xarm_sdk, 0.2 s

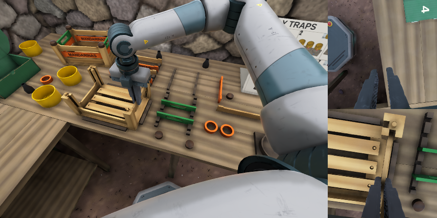R 513 -34 97, 0 0 -100, -57 -82 0, 7. L 381 436 219, 0 0 -100, 57 82 0, 18. Base. Head -18 54. Camera 124 -21 561, 55 -19 -81, -32 -95 0
right.set_servo_cartesian([512.6, -33.6, 96.8, 179.7, 0.1, -34.6])
right.set_gripper_position(45)
left.set_servo_cartesian([381.5, 435.7, 218.5, 180.0, -0.1, 145.5])
left.set_gripper_position(120)
base.move(0.0, 0.0, 0.0)
head.move(-18.5, 54.3)

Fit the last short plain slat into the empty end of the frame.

right.set_servo_cartesian([512.3, -33.4, 58.0, 180.1, 0.2, -34.6])
right.set_gripper_position(0)
left.set_servo_cartesian([381.3, 435.7, 218.3, 180.0, -0.1, 145.5])
base.move(-0.1, 0.0, 0.0)
